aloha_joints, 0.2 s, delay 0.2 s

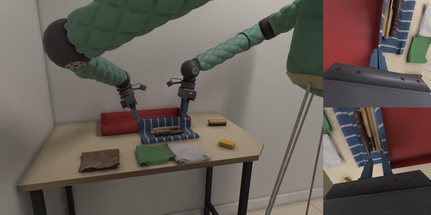R joints 76 35 -108 108 70 -60 15, 665 -48 91, 3 16 -99, 89 -45 -5, 25. L joints 66 32 -90 78 96 -80 -75, 784 129 65, -36 -19 -91, -84 49 23, 1. Torso joints 864. Base. Camera -55 697 417, 73 -62 -28, -65 -76 0
[1.149, 0.562, -1.572, 1.358, 1.669, -1.397, -1.311, 0.01, 1.329, 0.614, -1.889, 1.879, 1.216, -1.044, 0.265, 0.23, 0.864, 0.000, 0.000, 0.000]

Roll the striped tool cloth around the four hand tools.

[1.148, 0.561, -1.573, 1.357, 1.668, -1.397, -1.312, 0.00, 1.330, 0.483, -1.922, 1.843, 1.145, -1.160, 0.381, 0.23, 0.865, 0.000, 0.000, 0.000]
